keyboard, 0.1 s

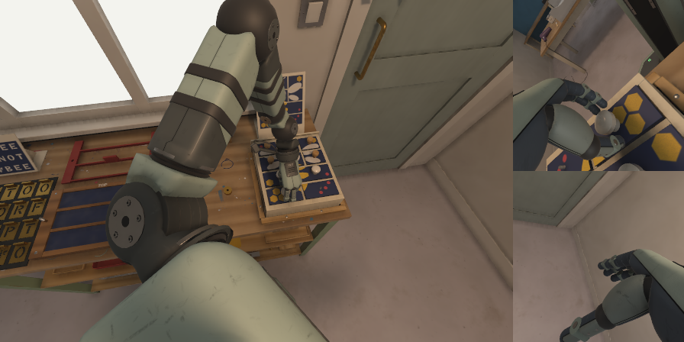R 518 353 -72, 0 100 0, 73 0 69, 81, tips 13 -10 103, 18 89 104, 3 90 105, -11 90 102. L 87 610 303, 0 100 1, -27 -1 96, 40, tips 13 -13 104, 21 -66 106, 6 -67 105, -9 -34 52. Base. Head 47 58. Camera 712, 0 85 52, 100 0 0

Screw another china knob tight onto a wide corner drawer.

L> d1 q11 index -1 0 0 ring 0 0 1
